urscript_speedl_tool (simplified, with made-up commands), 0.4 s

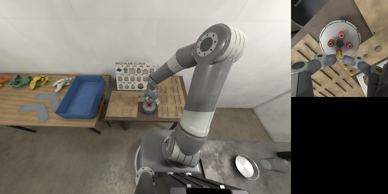R 51 757 446, 0 100 0, -74 0 67, 13, tips 0 -19 158, 30 125 157, 0 17 160, -30 125 157. Camera 874, 0 84 55, 100 0 0

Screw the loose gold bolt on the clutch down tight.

speedl(in_tool([0.004, -0.002, 0.000, 0.00, 0.00, -2.05]), a=5)
rq_move(234)
set_thumb([0.000, 0.000, 0.000])
set_index([0.000, 0.000, 0.000])
set_middle([0.000, 0.000, 0.000])
set_ring([0.000, 0.000, 0.000])
